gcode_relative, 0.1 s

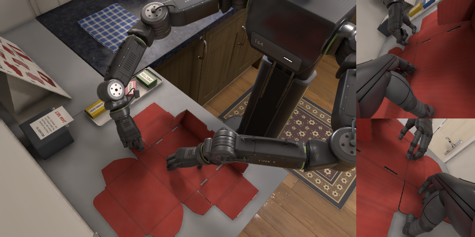R 629 -148 1, 3 12 -99, 25 96 12, 27, tips 13 12 91, 13 66 91, 5 37 63, -8 34 55, -18 33 50. L 570 22 14, 1 -2 -100, -54 84 -2, 77, tips 14 5 103, 17 -85 105, 3 -85 105, -10 -86 102, -24 -85 87. Base. Camera 886 275 841, -42 -39 -82, -70 71 2

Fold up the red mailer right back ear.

T1 G91 G1 X0.0 Y0.2 Z3.6 A0.0 B0.0 C0.0 S25.8
T2 G91 G1 X0.0 Y-0.4 Z0.0 A0.0 B0.0 C0.0 S74.6
